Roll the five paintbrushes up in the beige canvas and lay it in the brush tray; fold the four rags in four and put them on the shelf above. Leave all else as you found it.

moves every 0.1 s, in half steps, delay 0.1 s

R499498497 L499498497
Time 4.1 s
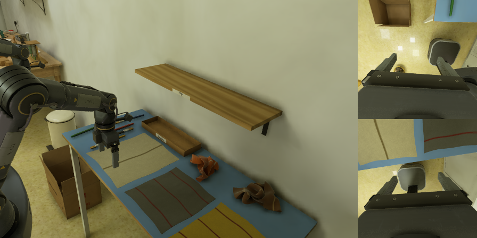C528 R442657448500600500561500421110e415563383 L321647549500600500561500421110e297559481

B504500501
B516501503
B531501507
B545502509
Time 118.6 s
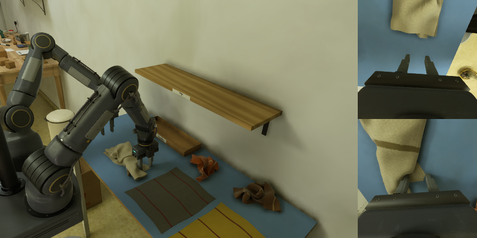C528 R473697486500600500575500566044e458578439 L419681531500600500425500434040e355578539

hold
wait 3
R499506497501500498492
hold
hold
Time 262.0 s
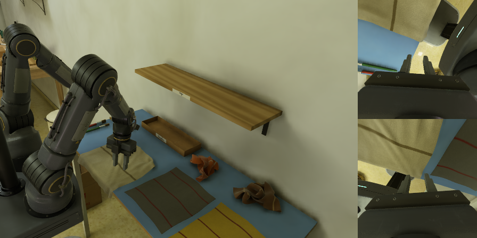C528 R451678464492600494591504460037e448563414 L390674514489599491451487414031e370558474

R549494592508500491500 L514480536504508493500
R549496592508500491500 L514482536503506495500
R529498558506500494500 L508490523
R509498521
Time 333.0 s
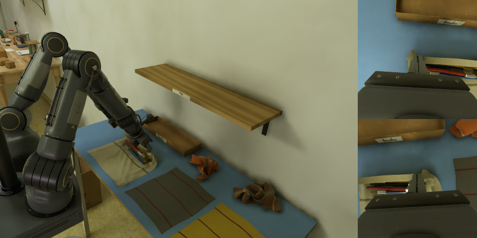C528 R475684505538586535567501425002e424569452 L443685543539585534566500425003e380568512

R482504479511502485500 L475508484514498487500e483514543
R480506478511502485500 L475508484513500485500e487518548
R481510476511502485500 L476510482513500485500
R481516476511502485500 L477516480512498486500
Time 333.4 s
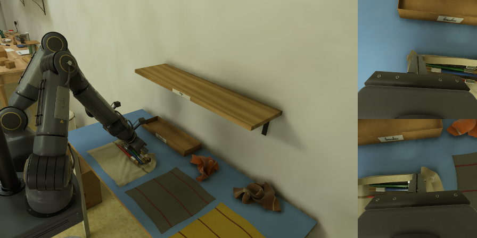C528 R472685502545580541567501425002e402575462 L439686540545580540566500425003e377570518

R483516477511502485500e406580541 L479520481511498488500e518536538
R491510483509500489500 L486512488509500491500e512528527
L493504496505500496500
hold
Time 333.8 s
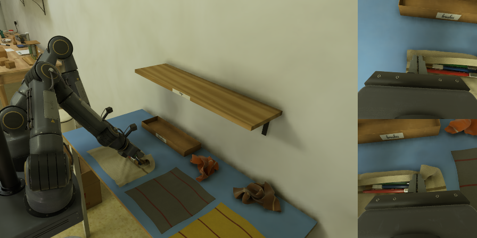C528 R467688498552571547567500425002e384589469 L435690536553571546566500425003e379576525

hold
hold
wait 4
R499496493 L496494500
R499494490 L494490499
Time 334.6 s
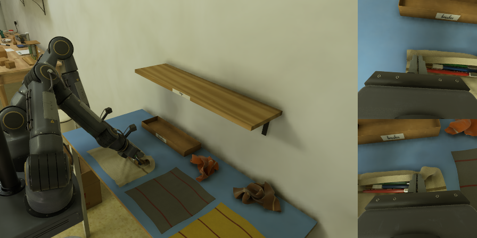C528 R467688498553570548567501426002e383589469 L435690535554571546566499425003e379576526

R499492490 L493488496
R498492492498502499510 L492490498502498501505
R498494492498502499506 L494492499
R499496493500502500510 L494494499500500500509
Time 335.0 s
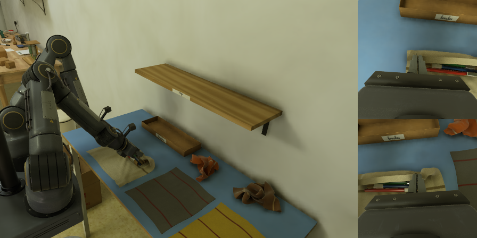C528 R467686497553570548567500426002e383587468 L434688535554571546566500425003e378575525

R497496496 L497494496500500500500
R497496496500500500512 L497494496500500500506
R496496495 L496494495
R496494495500500500510 L494494494
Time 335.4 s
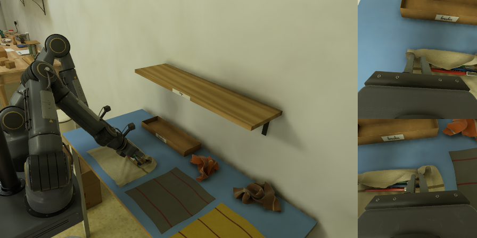C528 R466686496553571547566500425017e382586467 L433687535553571547566500425018e377574524

R491488491498500503500 L491488491498500503500
R487482486495500504500 L487482486497500505503
R481476480494500506500 L483474481497500505500
R478472478494500506503 L478472478494500506500
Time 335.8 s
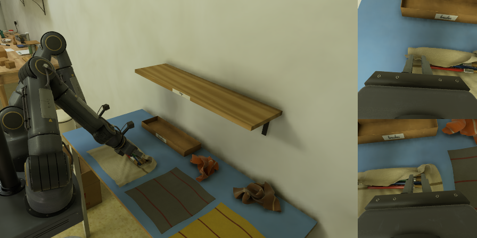C528 R464683494551573545566500425019e383582463 L431685533552573545566500425021e374571522

R476472477494500506500 L476472477494500506500
R478478478494500506505 L477476480494500506506
R481486480491500511500 L480482482491500511500
R487492481487502515505 L484486484487500515505
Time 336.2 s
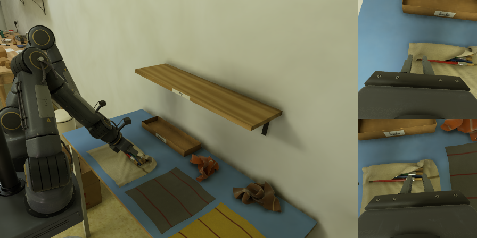C528 R459678490548577542566500425027e386571452 L426680529548577542566500425027e366565517

R493494480483500518500 L487488486485500519500
R495494476483500518505 L487490486485500519505
R500494472486500517500 L490490485486500517500
R502496471486500517505 L489492487484500516505
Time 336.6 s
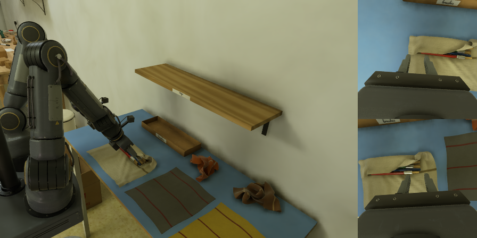C528 R458677486537587533566500425037e406560439 L423677526537587533566500425037e361560511

R507496472485500519500 L490496490483500518500
R507496474486500517500 L491498491485500519500
R503498483491500511500 L493498492490500513500
L494500494495500504500
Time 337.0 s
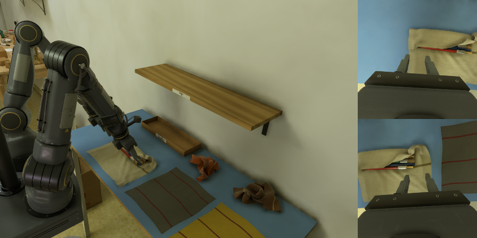C528 R460676481526594523566500425042e426557426 L422676524526594524566500425042e357560513

R497498498 L497500498
hold
R503500502
R525500525499498506500
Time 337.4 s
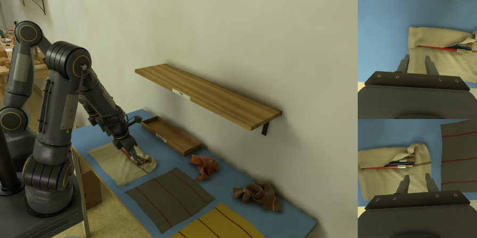C528 R459676480525594523566500425042e428557424 L422676524526594523566500425042e357561513

R549500548498498512500
R560500557498498515500
R553498553500498516497
R547496547500496516500
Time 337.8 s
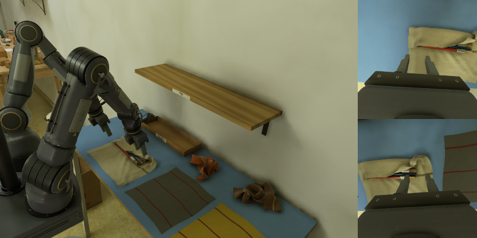C528 R469676490517596522567505426042e439561427 L422677524526594523566500425042e357561513

R543498542498496515500
R538504538499498513500
R535510536501500514500
R532518529501500514500
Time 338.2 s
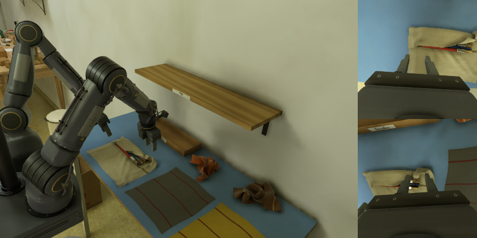C528 R478677498507598521567511427039e451569430 L422676524526594523566500425042e357561513

R527524525501498514500
R520526521501498514500
R513528514500498512500
R505536507501500507500
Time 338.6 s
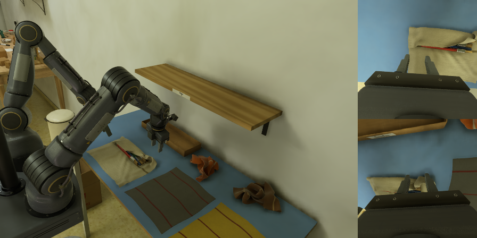C528 R484682504494598521566520428039e460577434 L422676524526594523566500425042e357561513

R499540502
R497538498
R496530495
R492516493
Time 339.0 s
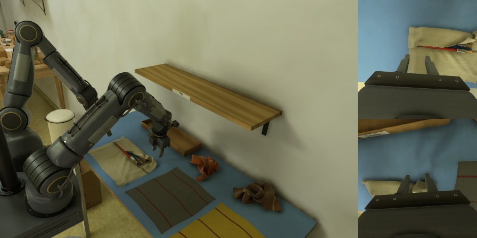C528 R484690505492597521566521428039e464582437 L422676524526594523566500425042e357561513

R489504491
R485498487
R480498482
R474498476
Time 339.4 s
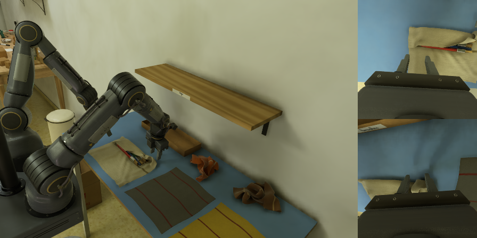C528 R482692503493597521566521428039e464582437 L422676524526594523566500425042e357561513

R472498473
R468498471
R468498468
R466498467
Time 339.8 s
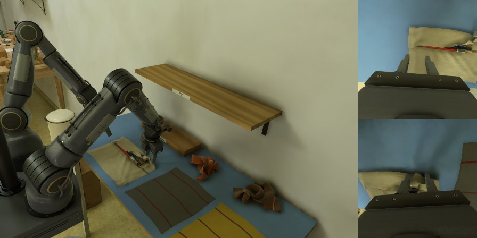C528 R477692498493597522566521428039e461578434 L422676524526594523566500425042e357561513

R466498467
R468500468
R468500468
R471498470
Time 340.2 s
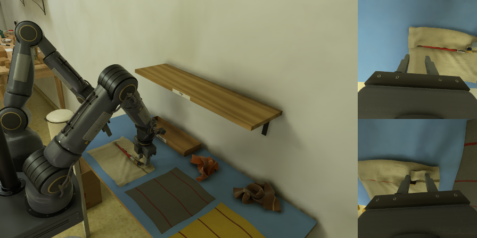C528 R469692491493597522566521428039e459574431 L422676524526594523566500425042e357561513

R474496474
R477492476498500495500
R480486475495500488503
R482474474494502485503
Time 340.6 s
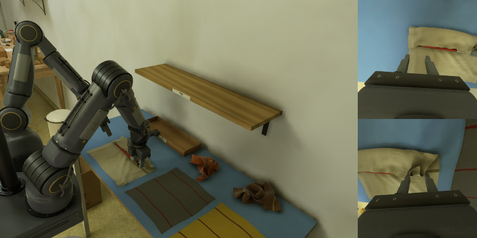C528 R465691486494597521566520428039e455571428 L422676524526594523566500425042e357561513

R485464473496502486500
R487458474496502486500
R490460476496502486500 L499498497
R493474484
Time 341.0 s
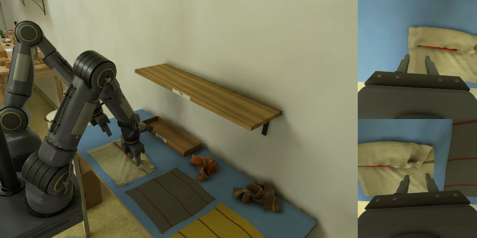C528 R461683480506598518567510426042e444563426 L422676524526594523566500425042e357561513

R497490494497500496500
hold
hold
R479502477496500503500 L479508477494500506500
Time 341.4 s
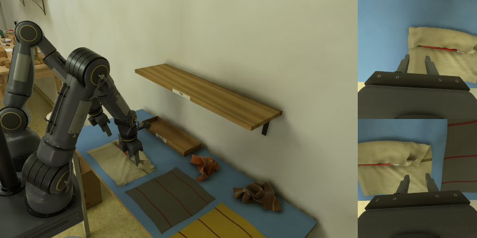C528 R461681479508598517567507426042e440561424 L422676524526594523566500425042e357561513

R458506456492500502500 L459516454489500512500
R452510450491500504500 L453520449487500515500
R456512455491500504500 L457522453486500517500
R465516460491502504500 L463526459486500517500
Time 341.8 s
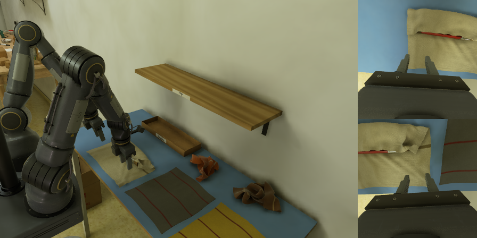C528 R453683471506599512567505426042e438560422 L414680515517597515566500425042e357561514

R468518464489500503500 L469528462486500517500
R474518472491500504500 L475526470485500515500
R480520479490500506500 L483528477485500515500
R485524485492500507500e519514524 L488532484489500512500
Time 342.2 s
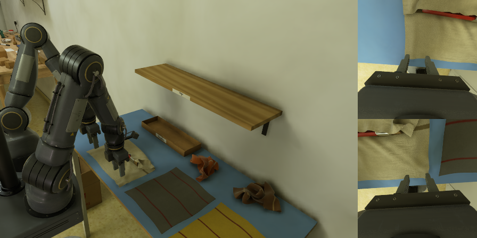C528 R447687464503600505566501425042e436560424 L408686508506600505566500425042e361563516

R491530488492500507500e525518530 L493536487492500509500
R492536489494500506500 L494540490493500508500
R493536492494500506500 L496540491494500506500
R494530494493500508500 L497534494494500506500
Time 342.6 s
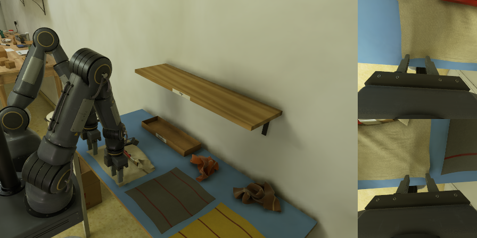C528 R446693462499600500566500425042e440563430 L407693506499600499566500425042e369568521

R497522496496500507494 L498522495494500506494
R497512498499500502500 L499512497499500502500
R498506499505500496490 L498508499503500495490
R498506499506500494490 L498508499507500492490
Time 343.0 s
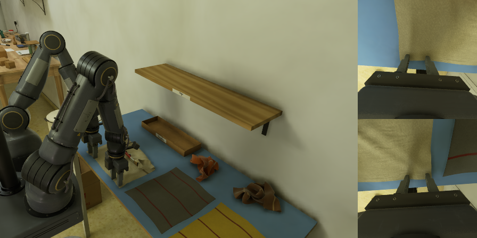C528 R445697461496600497566500425038e444566435 L407697505496600497566500425042e374571523

R499506497506500494490 L498508499506500494490
R499506497506500494500 L498508499506500494490
R499504497507500492490 L498506499507500492490
R499504497507500492500 L498506499507500492493
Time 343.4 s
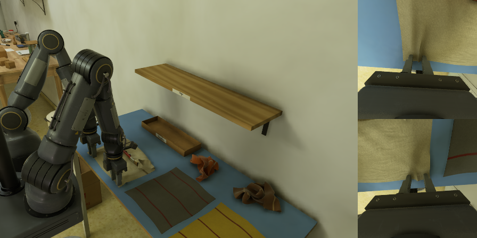C528 R445697461501600501566500425033e440565435 L407697505501600501566500425023e374569519

R499504497507500492490 L498506499507500492490
R498504499507500492490 L498506499507500492500
R499504497508502493490 L498506499507500492493
R499504497508500493490 L498506499507500492493
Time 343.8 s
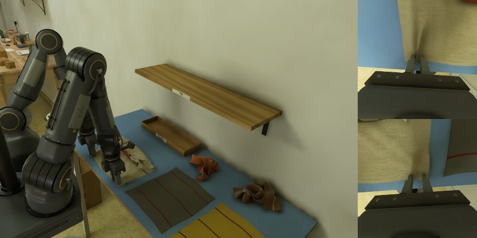C528 R445697461507600506566500425024e435564437 L407697505507600506566500425009e376567513

R499504497507500492490 L495508502506500494500
R497504501507500492493 L496508503506500494500
R497504501506500494494 L496506503506500494500
R497504501505500496500
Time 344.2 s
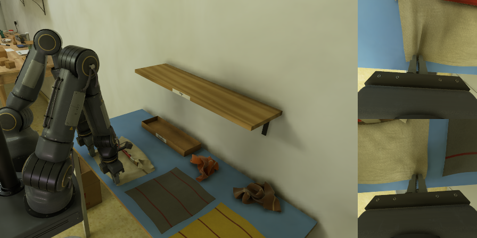C528 R445697461512599510566500425003e429563440 L407697505512599510566500425005e378565505

hold
R500506500502500501495
hold
R500506500500500500500
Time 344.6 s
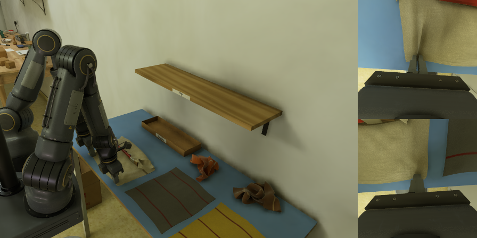C528 R445697461513599512566500425000e427563441 L407697505513599511566500425004e379564502

hold
hold
hold
L499508502
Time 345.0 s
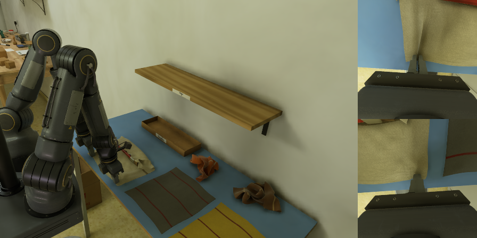C528 R445697461513599511566500425000e427563441 L407697505513599511566500425004e379564502

L499508502501500498495
hold
R500504500
hold
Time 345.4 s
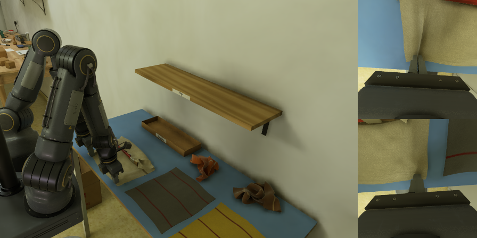C528 R445697461513599511566500425000e427563441 L407697505513598512566500425002e380564500

hold
hold
hold
hold
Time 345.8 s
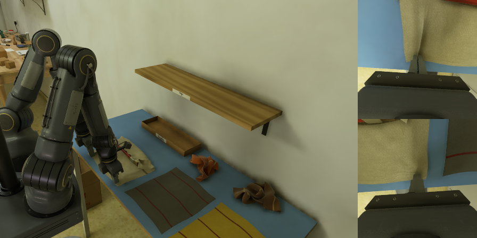C528 R445697461513599511566500425000e427563441 L407697505513598512566500425002e380564500

hold
hold
hold
hold
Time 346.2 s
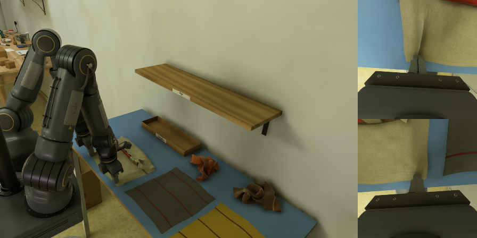C528 R445697461513599511566500425000e427563441 L407697505513598512566500425002e380564500

hold
hold
R500496500499500502500
R499488502495500504514
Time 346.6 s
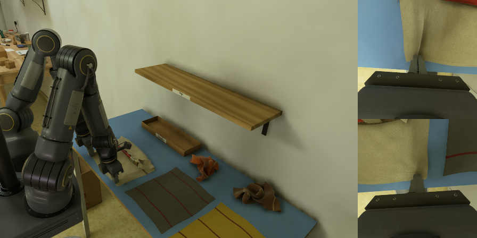C528 R445697461513599511566500425000e427563441 L407697505513598512566500425002e380564500

R498488503494500506500
R495490504496500507527
R493496505497500505500
R493496508495500504523
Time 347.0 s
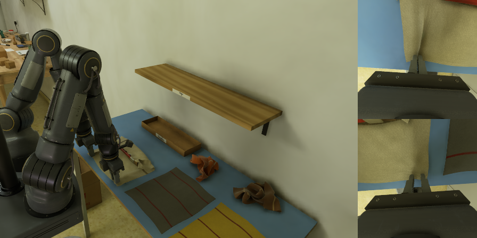C528 R444695461508599508566500425018e432562436 L407697505513598512566500425002e379564500

R492498509495500504500
R492498507494500506514
R493498505494500506500
R495500504497500505500
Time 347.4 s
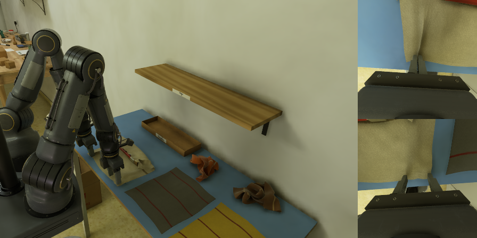C528 R443695463504600504566500425054e434563436 L407697505513598512566500425002e379564500

R496502503498500503500
R496504503
R497508501
R498512499
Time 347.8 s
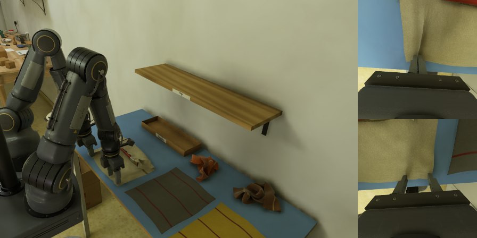C528 R442696464502600502566500425054e436563436 L407697505513598512566500425002e379564500

R500514500
R500512500500500500494
R497506501
R497508501500500500490
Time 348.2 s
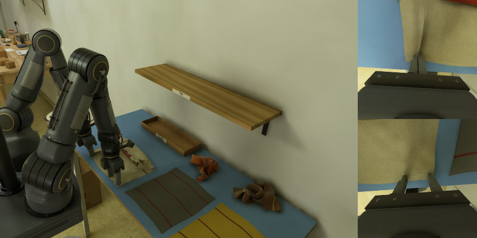C528 R442697464502600502566500425054e437565438 L407697505513598512566500425002e380564500

R496508503500500500490
R496508503500500500490
R496508503501500498490
R496508503501500498490
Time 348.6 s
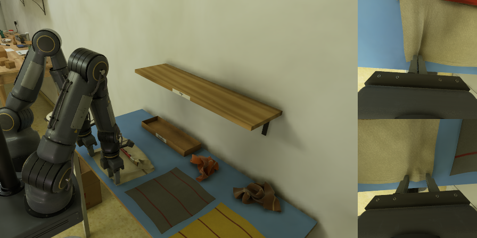C528 R442697464502600502566500425044e436565439 L407697505513598512566500425002e380564500

R496508503500500500490
R497508501500500500490
R498508499500500500490
R497508501500500500490
